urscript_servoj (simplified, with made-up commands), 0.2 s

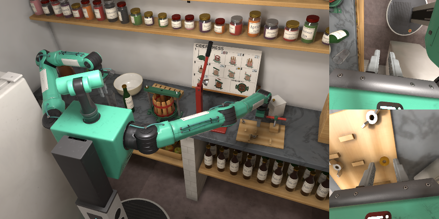R joints 85 52 -118 31 -64 72 69, 644 -721 35, -1 0 -100, 100 -5 -1, 41. L joints 115 35 -72 130 127 -99 4, 318 100 400, 0 -2 -100, -99 14 0, 21. Torso joints 707. Base. Camera -681 -702 1341, 67 31 -67, 32 -94 -11
right: servoj([1.4838, 0.9117, -2.0561, 0.5446, -1.1146, 1.2501, 1.1969])
right: rq_move(159)
left: servoj([2.0048, 0.6106, -1.2491, 2.2768, 2.2179, -1.7218, 0.0725])
left: rq_move(207)
set_torso([0.707])
set_base([0.000, 0.000, 0.0000])

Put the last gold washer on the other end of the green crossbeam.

right: servoj([1.4613, 0.9018, -2.0493, 0.5309, -1.1076, 1.2390, 1.1918])
set_base([0.000, 0.000, -0.0004])
